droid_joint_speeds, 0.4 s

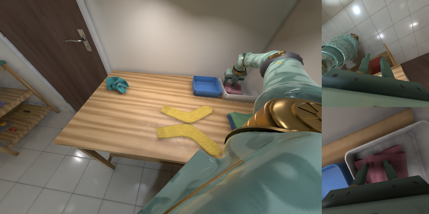R joints 99 81 -131 35 -73 58 -9, 332 -833 37, 13 -27 -95, -84 -54 4, 46. L joints 113 71 -95 115 133 -113 -8, 445 344 190, 1 -1 -100, 100 0 1, 30. Torso joints 257. Base. Head -40 49. Camera 160 -51 509, 50 -43 -75, -64 -76 0

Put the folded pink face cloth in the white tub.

[-0.11, -0.03, 0.02, -0.05, 0.12, -0.04, -0.03, 0.58, 0.00, 0.00, 0.00, 0.00, 0.00, 0.00, 0.00, 0.73, 0.000, 0.000, 0.000, 0.000, 0.00, 0.00]
